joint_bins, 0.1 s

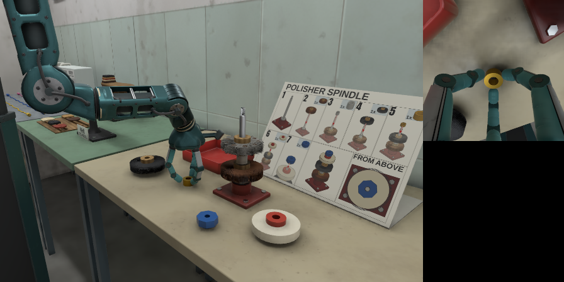R joints -29 -4 91 30 -58 129, 341 198 24, 0 0 -100, -34 -94 0, 33, tips 0 -25 152, 21 12 152, -22 13 152. Torso joints 832. Base. Camera 433 -603 389, -3 95 -31, 100 3 -1

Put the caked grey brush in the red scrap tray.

128 125 136 128 126 129 103 128 123 128 132 130 128 124 130 128 128 128 128 128
